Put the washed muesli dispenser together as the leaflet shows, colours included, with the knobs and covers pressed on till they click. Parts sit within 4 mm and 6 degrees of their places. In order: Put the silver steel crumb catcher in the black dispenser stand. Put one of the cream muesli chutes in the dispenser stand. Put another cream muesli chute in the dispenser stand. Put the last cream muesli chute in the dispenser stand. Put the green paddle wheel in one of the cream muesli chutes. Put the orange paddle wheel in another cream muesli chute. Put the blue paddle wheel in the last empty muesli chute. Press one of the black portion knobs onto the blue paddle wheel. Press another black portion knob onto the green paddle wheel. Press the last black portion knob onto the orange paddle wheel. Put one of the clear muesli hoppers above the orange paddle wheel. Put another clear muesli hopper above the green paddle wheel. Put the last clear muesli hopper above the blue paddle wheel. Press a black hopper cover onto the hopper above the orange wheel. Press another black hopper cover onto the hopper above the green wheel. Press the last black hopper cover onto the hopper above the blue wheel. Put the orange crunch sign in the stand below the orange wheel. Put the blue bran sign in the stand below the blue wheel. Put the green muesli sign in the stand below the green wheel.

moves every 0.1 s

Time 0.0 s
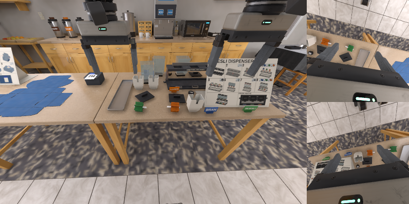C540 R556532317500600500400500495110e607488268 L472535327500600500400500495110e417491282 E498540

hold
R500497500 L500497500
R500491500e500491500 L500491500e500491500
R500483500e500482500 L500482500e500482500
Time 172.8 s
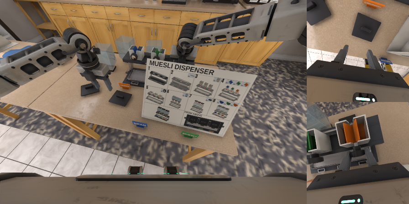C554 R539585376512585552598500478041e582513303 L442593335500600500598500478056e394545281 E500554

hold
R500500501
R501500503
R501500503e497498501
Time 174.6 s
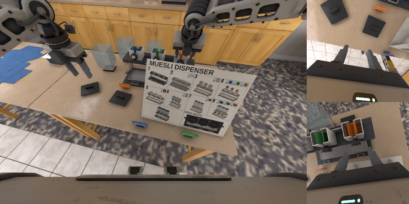C554 R539567366511587548598500478057e589502297 L426571335500600500598500478056e387535277 E500554

R512460471489500503500 L480474500e495481496
R514462469488500503500 L487484500e496485496
R516470465488500502500 L494493500
R518479461488500502500
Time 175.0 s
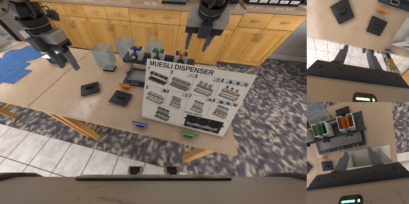C554 R545551352507594533598500478057e597495289 L419563335500600500598500478056e385529275 E500554

R521491456488500503500e525496477
R523501453488500503500
R523511453488500502500
R521519455487500502500
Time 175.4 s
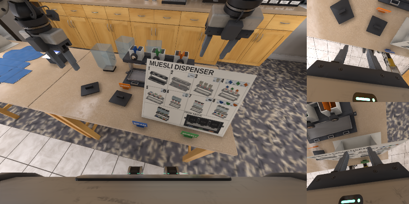C554 R554551333504598517598500478057e609496279 L419563335500600500598500478056e385529275 E500554

R519526460488500502500
R517528465489500502500
R512523474492500502500
R507514483494501501500
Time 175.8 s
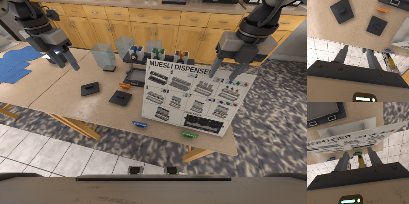C554 R561561318500600503598500478057e618503272 L419563335500600500598500478056e385529275 E500554

R503506492
R501502498499500500500
hold
hold
hold
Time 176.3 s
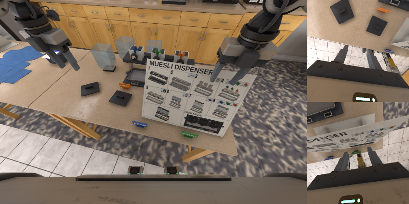C554 R562563316500600500598500478057e618504271 L419563335500600500598500478056e385529275 E500554

B495500494
B487500484
B477501471
R501500497 L501498499 B468501460
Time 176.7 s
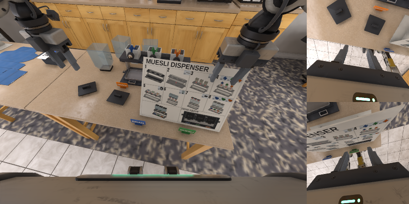C555 R562563316500600500598500478057e618504271 L419563335500600500598500478056e385529274 E500554

R501500498 L501499500 B460502450
B453502441
B447503434
L500499499 B443504428
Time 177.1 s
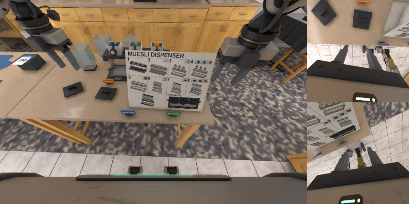C554 R562563316500600500598500478057e619504271 L420563335500600500598500478056e386529275 E500554

R500499499 B440504424
L500500500 B438504422
B438505422
L500500500 B439505423
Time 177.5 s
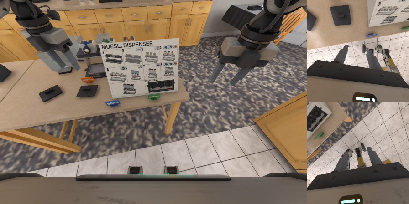C554 R562563316500600500598500478057e618504271 L420563335500600500598500478056e385529275 E500554

B442504427
B447503432
B453503439
B459502448
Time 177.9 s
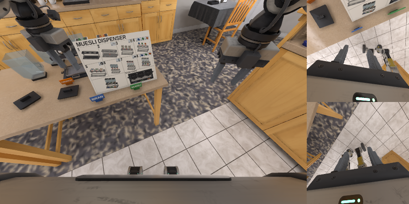C554 R562563316500600500598500478057e619505271 L420563335500600500598500479056e385529275 E500554

B467501458
L499500500 B475501469
R499501502 B485501481
L498501500 B494500491
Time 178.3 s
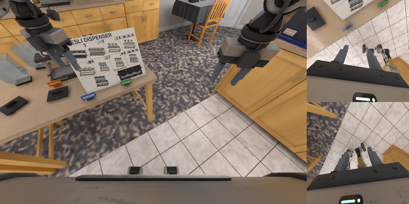C554 R562563316500600501598500478057e619504272 L420562335500600500598500479056e385529275 E500554

B503500493
B512500486
B521499475
L501501502 B528499464
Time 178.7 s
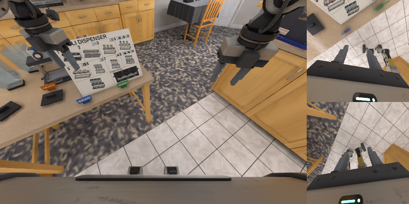C554 R562563316500600500598500478057e619504272 L420563335500600500598500478056e386529275 E500554

B535498455
R501500500 B542498446
B549497438
B554497432
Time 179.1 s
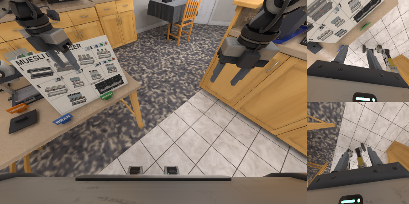C554 R562563316500600500598500478057e619504271 L420563335500600500598500478056e386529275 E500554

L501500501 B557496427
B560496423
B562495420
R501501500 L501500501 B563495419
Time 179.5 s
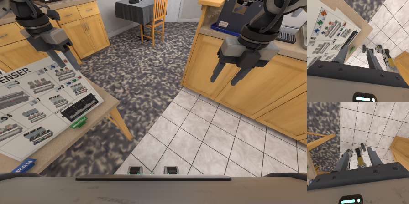C554 R562563316500600500598500478057e619504271 L420563335500600500598500478056e386529275 E500554

B562495420
B561496422
B558496426
B555496430
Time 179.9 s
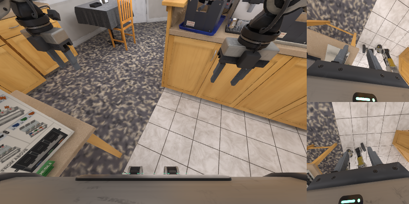C554 R562563316500600500598500478057e619505271 L420563335500600500598500478056e386529275 E500554

B550497436
L500499499 B544498444
B537498452
R499499499 B530499461
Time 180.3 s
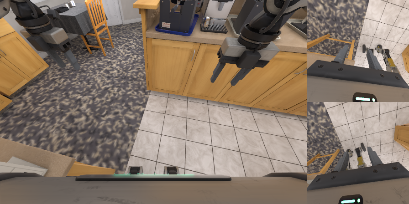C554 R562563316500600500598500478057e619505271 L420563335500600500598500479056e386529275 E500554

B523500471
R499499500 L499500498 B515500482
B506500492
B502500499
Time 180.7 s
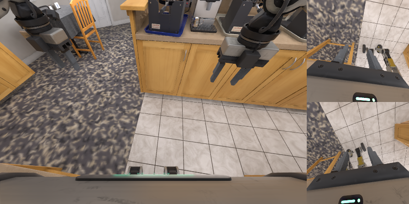C555 R562563316500600500598500478057e619504271 L420563335500600500598500479056e386529274 E500554

B504500504
L499500500 B508500506
B512500508
B515500511
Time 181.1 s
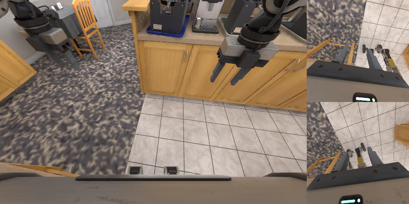C554 R562563316500600500598500478057e619504271 L419563335500600500598500479056e385529275 E500554

B519500514
B522500516
B526501519
B529501521
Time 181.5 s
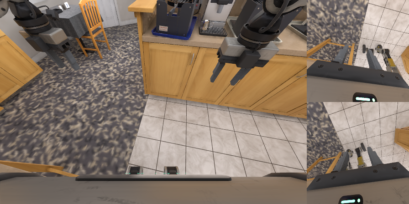C554 R562563316500600500598500478057e618504271 L419563335500600500598500479056e385529275 E500554

R499500501 B532501524
B534501526
B538501528
B541501530
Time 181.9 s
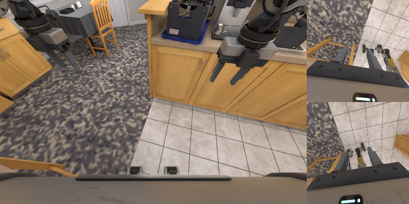C554 R562563316500600500598500478057e618504272 L419563335500600500598500478056e385529275 E500554

B544501533
L499501500 B546501535
R499500500 B549502537
B552502539
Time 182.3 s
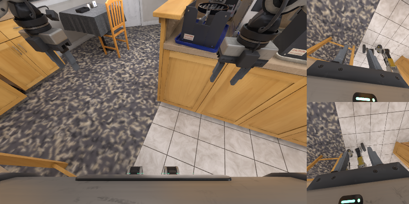C554 R562563316500600500598500478057e618504272 L419563335500600500598500479056e385529275 E500554

B555502541
B557502543
B559502544
B561503546
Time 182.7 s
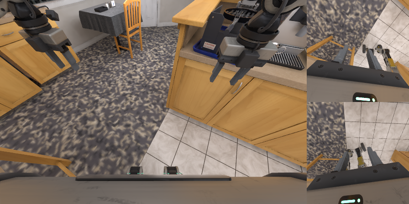C554 R562563316500600500598500478057e618504272 L419563335500600500598500478056e385529274 E500554

B564503547
B566503549
B567503550
B569503552
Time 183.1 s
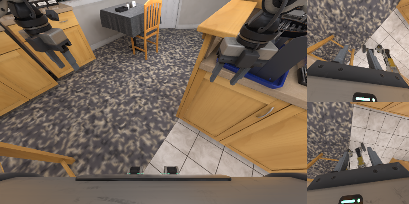C554 R562563316500600500598500478057e618504272 L419563335500600500598500479056e385529274 E500554

B570503553
B572504554
B573504554
B574504555
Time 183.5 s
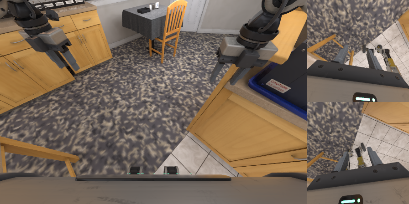C554 R562563316500600500598500478057e618504272 L419563335500600500598500479056e385529274 E500554

B575504556
B576504557
L499500500 B576504557
B576504557
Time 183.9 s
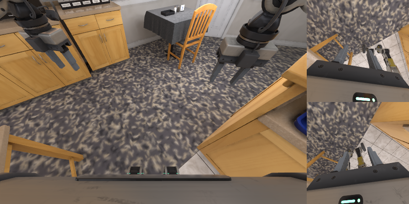C554 R562563316500600500598500478057e618504272 L419563335500600500598500479056e385529274 E500554

B577504558
B577504558
B577504558
B577504558
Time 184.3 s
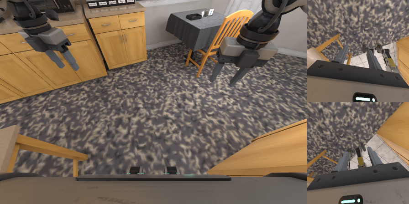C554 R562563316500600500598500478057e618504272 L419563335500600500598500478056e385529274 E500554

B577504557
B576504557
B576504557
B575503556
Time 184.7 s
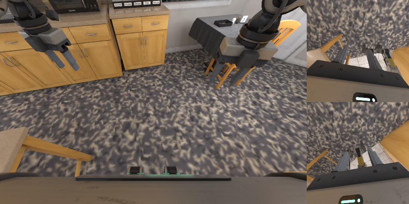C554 R562563316500600500598500478057e618504272 L419563335500600500598500479056e385529274 E500554

B574503555
B572504554
B571504553
B570503552
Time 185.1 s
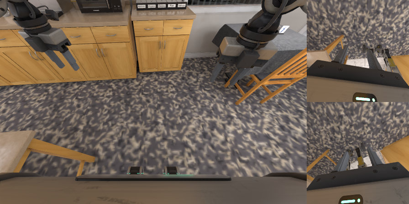C554 R562563316500600500598500478057e618504272 L419563335500600500598500479056e385529274 E500554

B569503552
B567503550
B565503549
B563503547
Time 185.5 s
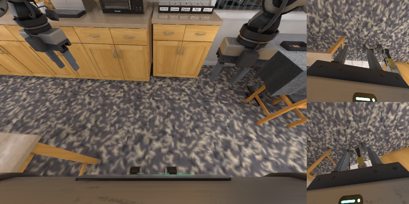C554 R562563316500600500598500478057e618504272 L419563335500600500598500478056e385529274 E500554

B561503545
B558502544
B556502542
B554502540
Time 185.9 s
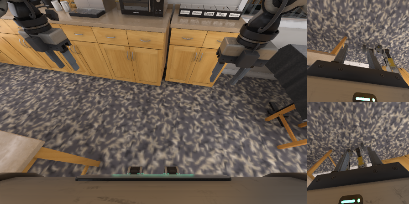C554 R562563316500600500598500478057e618504272 L419563335500600500598500478056e385529274 E500554

B551502538
B548501537
B546501535
L501500500 B543501532
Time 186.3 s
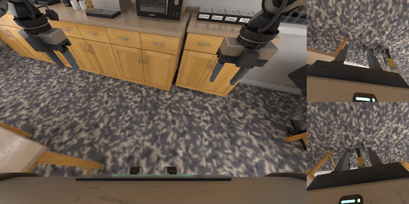C554 R562563316500600500598500478057e618504272 L419563335500600500598500478056e385529274 E500554

B540501530
B537501528
B534501525
B531501523
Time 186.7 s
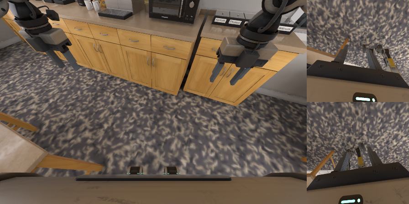C554 R562563316500600500598500478057e618504272 L419563335500600500598500478056e385529274 E500554

B528501520
B524500518
R501500499 L501499500 B521500516
L501499500 B517500513
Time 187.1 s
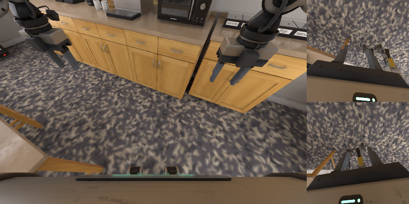C554 R562563316500600500598500478057e618504271 L419563335500600500598500478056e385529275 E500554

B514500510
B511500508
B507500506
hold
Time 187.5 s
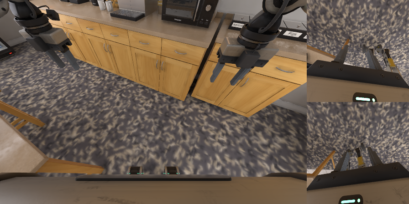C554 R562563316500600500598500478057e619504271 L419563335500600500598500478056e385529275 E500554

B504500504
B513500514
B527501529
R499501503 L498502502 B539502544
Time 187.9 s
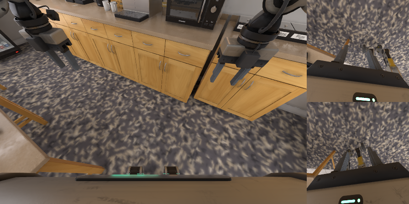C554 R562563316500600501598500478057e618504272 L419562335500600501598500479056e385529275 E500554

R498501503 L498502501 B549502555
B557503563
B562504569
B564504572
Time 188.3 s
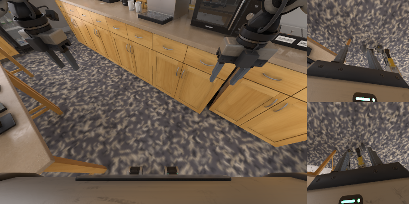C554 R562563317500600500598500478057e618504272 L419563335500600500598500479056e385529274 E500554

B563504571
B560504567
B553503560
B544502550
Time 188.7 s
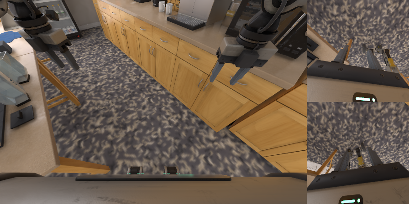C555 R562563316500600500598500478057e618504271 L419563335500600500598500479056e385529274 E500554

B534502538
R501499498 B522501524
B509500510
L502499499
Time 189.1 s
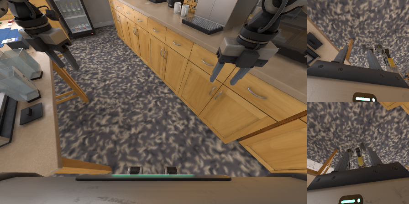C555 R562563316500600500598500478057e619504271 L419563335500600500598500478056e386529274 E500554

R501499497
hold
hold
hold
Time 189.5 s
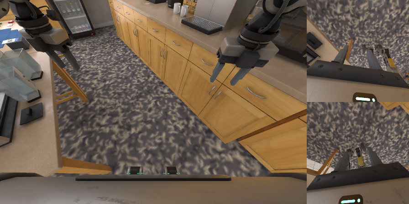C554 R562563316500600500598500478057e619504271 L420563335500600500598500478056e385529275 E500554

hold
hold
B503500504
B510500511
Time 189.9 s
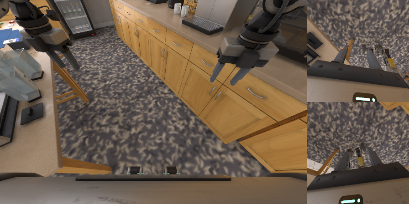C554 R562563316500600500598500478057e619504271 L419563335500600500598500478056e386529275 E500554

B517500520
B525501528
L499501500 B531501535
R499500501 B538501543
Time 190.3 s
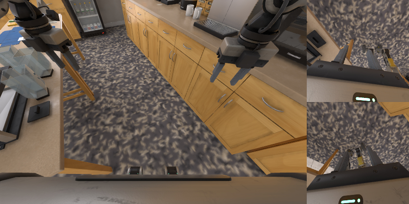C554 R562563316500600500598500478057e619504268 L419563335500600500598500479056e386529275 E500554

B544502550
B549503556
B554503562
R499500500 L499500500 B559503567
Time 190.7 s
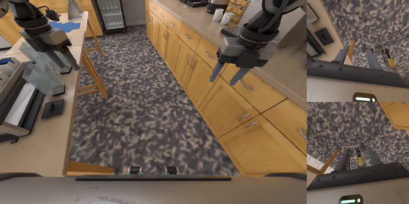C554 R562563316500600500598500478057e620504266 L419563335500600500598500479056e387529274 E500554

B563504572
B566505575
B568505579
R499500500 B570505581
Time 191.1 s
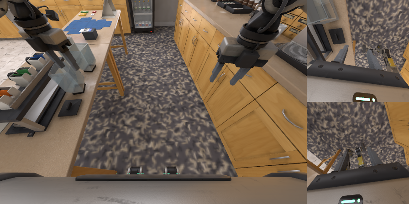C554 R562563316500600500598500478057e620504264 L419563335500600500598500479056e387529274 E500554

B572506583
L499501500 B573506583
B573506583
B572505582
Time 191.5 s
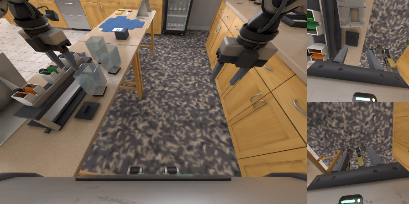C554 R562563316500600500598500478057e620504264 L419563335500600500598500479056e387529274 E500554

B570505581
B568505578
B565505575
B561504570
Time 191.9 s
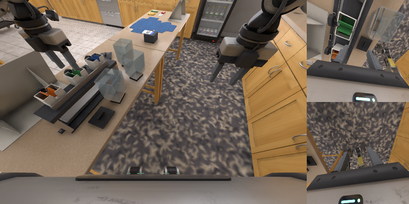C554 R562563316500600500598500478057e620504265 L419563335500600500598500479056e387529274 E500554

B557503566
B553503560
B548503554
L500500500 B542502548
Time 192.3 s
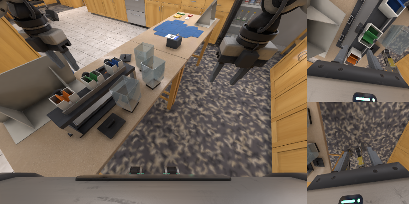C554 R562563316500600500598500478057e619504267 L419563335500600500598500478056e386529274 E500554

B535501541
L501499499 B528500533
R501499499 B522500525
L501499500 B515500518
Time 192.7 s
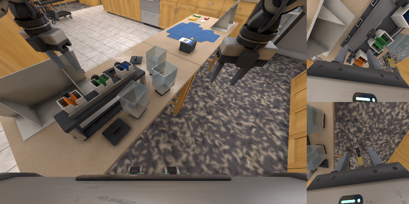C554 R562563316500600500598500478057e618504272 L419563335500600500598500478056e385529274 E500554

R501500499 B508500510
B503500506
L501499499 B500500511
B499500523
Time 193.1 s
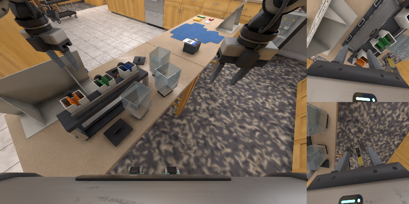C554 R562563316500600500598500478057e619504271 L420563335500600500598500478056e386529276 E500554

L499501500 B500500536
B500500548
R499500501 L499500500 B500500558
L499500499 B500500566
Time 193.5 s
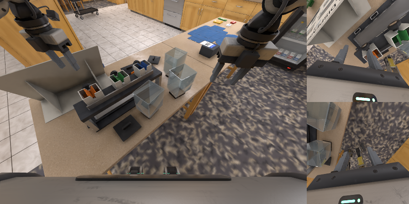C554 R562563316500600500598500478057e620504269 L419563335500600500598500479056e387529277 E500554

B500500571
R499500500 B500500575
B500500577
B500500577
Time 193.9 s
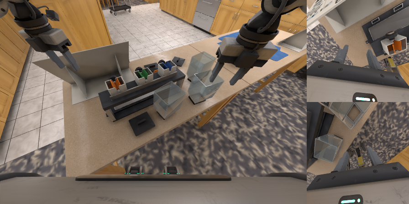C554 R562563316500600500598500478057e620504268 L419563335500600500598500479056e387529278 E500554

B500500574
B500500569
B500500562
B500500554
